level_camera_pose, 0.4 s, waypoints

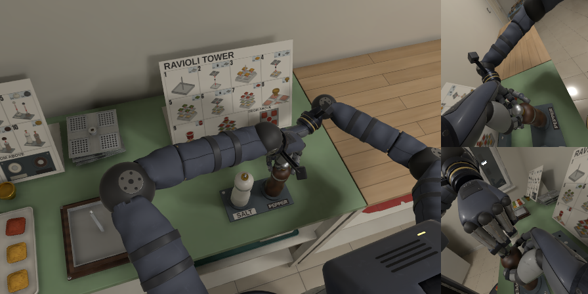R 235 874 468, -11 45 -89, -99 0 12, 31, tips 15 15 124, 15 76 126, 6 45 62, -10 43 56, -22 42 51. L 235 832 463, 0 100 -1, -79 -1 -62, 11, tips 14 -28 124, 15 -65 125, 7 -44 69, -10 -42 62, -22 -40 56. Base. Camera 1015, 6 85 52, 100 -7 0
R559718367489545411401500512031t500500500i500500500m500500500r500500500l500500500 L559708366500600499421499438011t500500500i500500500m500500500r500500500l500500500 B500500500

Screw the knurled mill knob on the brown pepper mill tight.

R559718367489545411401500512016t501518497i502482496m500499501l501500500 L559708366501600499422500437000t498485497i504515497m500500499l501500499 B499500500
